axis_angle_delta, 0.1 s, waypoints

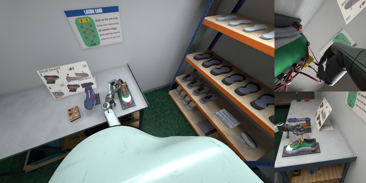R 673 -178 181, 22 -96 14, 97 24 10, 0, tips 20 49 130, 25 64 131, 8 53 84, -13 49 74. Base. Camera 94 -35 822, 51 -28 -81, -48 -88 0

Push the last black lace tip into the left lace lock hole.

position: 0.0 0.0 -0.8; thumb: 0.3 0.5 -0.3; index: 0.1 -0.5 -0.3; middle: 0.0 -0.1 0.0; ring: 0.0 0.0 0.0
base: 0.0 0.0 0.0
